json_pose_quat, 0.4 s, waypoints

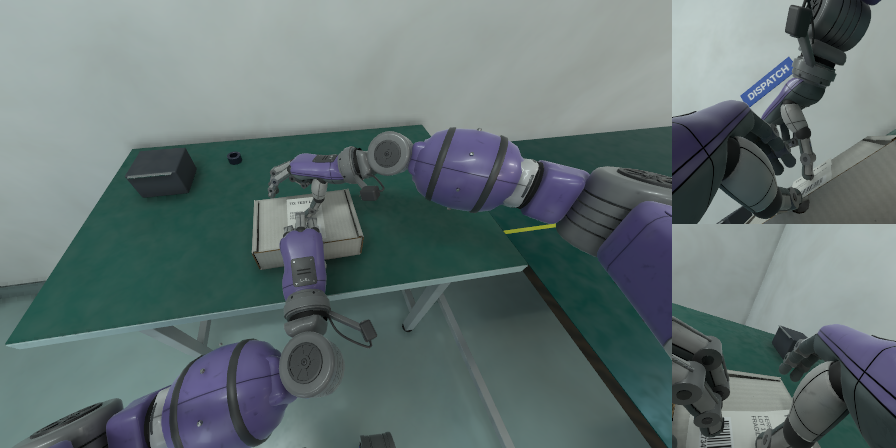R 544 21 96, 4 47 -88, 46 78 43, 66, tips 17 9 125, 24 90 125, 6 90 125, -10 40 66. L 457 -1 89, 82 4 -57, -57 0 -82, 22, tips 15 -28 124, 24 -65 126, 6 -65 126, -10 -40 66. Base. Camera 176 -11 457, 63 -10 -77, -16 -99 0
{"right": {"position": [0.544, 0.021, 0.096], "rotation": [0.040, -0.233, -0.942, -0.238], "gripper": 0.066, "thumb": [0.017, 0.009, 0.125], "index": [0.024, 0.090, 0.125], "middle": [0.006, 0.090, 0.125], "ring": [-0.010, 0.040, 0.066]}, "left": {"position": [0.457, -0.001, 0.089], "rotation": [0.341, -0.632, 0.619, -0.317], "gripper": 0.022, "thumb": [0.015, -0.028, 0.124], "index": [0.024, -0.065, 0.126], "middle": [0.006, -0.065, 0.126], "ring": [-0.010, -0.040, 0.066]}, "base": [0.000, 0.000, 0.000]}

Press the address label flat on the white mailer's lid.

{"right": {"position": [0.571, 0.009, 0.091], "rotation": [0.039, -0.231, -0.942, -0.240], "gripper": 0.081, "thumb": [0.009, -0.005, 0.123], "ring": [-0.010, 0.040, 0.065]}, "left": {"position": [0.416, 0.015, 0.130], "rotation": [0.366, -0.627, 0.570, -0.385], "gripper": 0.050, "thumb": [0.015, -0.015, 0.124], "index": [0.024, -0.078, 0.126], "middle": [0.006, -0.079, 0.125]}}
